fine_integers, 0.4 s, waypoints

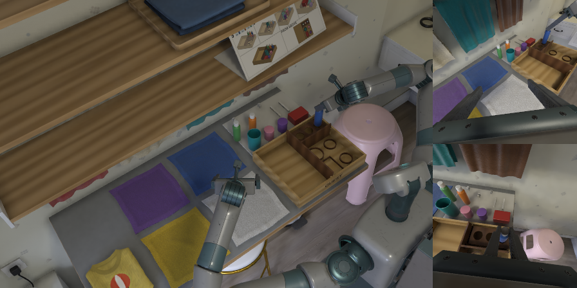R 586 -273 167, 60 -7 -80, -11 -99 0, 22. L 532 244 230, 51 -50 -70, -70 -71 0, 128. Base. Camera -200 830 1588, 52 -36 -78, -66 -75 -8
58616,-27293,16718,29382,-1688,9867,2161,53171,24368,22992,24530,-10013,10401,12800,0,0,0

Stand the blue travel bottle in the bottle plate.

58639,-27318,15476,29382,-1686,9880,1761,53181,24357,22988,24534,-10009,10381,12800,-12,0,0
